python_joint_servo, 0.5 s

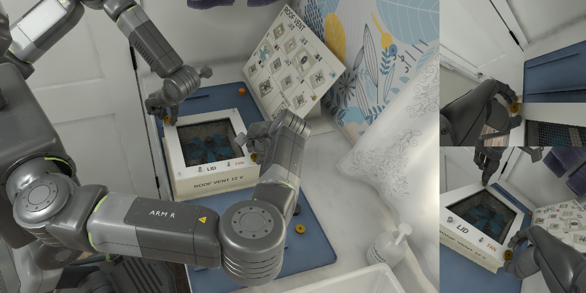R joints 100 53 -106 91 121 -51 -42, 502 -206 121, -1 3 -100, 38 92 2, 30, tips 15 24 124, 24 70 126, 7 69 126, -10 40 66, -21 39 60. L joints 122 -2 -131 96 121 -88 173, 386 69 114, 0 0 -100, 13 -99 0, 30, tips 15 -24 125, 24 -69 125, 7 -69 125, -10 -40 66, -22 -39 59. Torso joints 347. Base. Camera 38 -630 822, 42 53 -74, 80 -61 2
right.servo_j([1.750, 0.922, -1.856, 1.580, 2.115, -0.889, -0.727])
right.gripper.move(0.030)
right.move_thumb(0.015, 0.024, 0.124)
right.move_index(0.024, 0.070, 0.126)
right.move_middle(0.007, 0.069, 0.126)
right.move_ring(-0.010, 0.040, 0.066)
right.move_little(-0.021, 0.039, 0.060)
left.servo_j([2.136, -0.041, -2.284, 1.677, 2.106, -1.532, 3.012])
left.gripper.move(0.030)
left.move_thumb(0.015, -0.024, 0.125)
left.move_index(0.024, -0.069, 0.125)
left.move_middle(0.007, -0.069, 0.125)
left.move_ring(-0.010, -0.040, 0.066)
left.move_little(-0.022, -0.039, 0.059)
torso.move(0.347)
base.move(0.000, 0.000, 0.000)

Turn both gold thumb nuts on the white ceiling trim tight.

right.servo_j([1.628, 0.587, -1.714, 1.043, 2.290, -1.644, -1.810])
right.move_middle(0.006, 0.069, 0.126)
left.servo_j([2.137, -0.040, -2.283, 1.679, 2.106, -1.533, 3.013])
left.gripper.move(0.031)
left.move_little(-0.021, -0.039, 0.059)
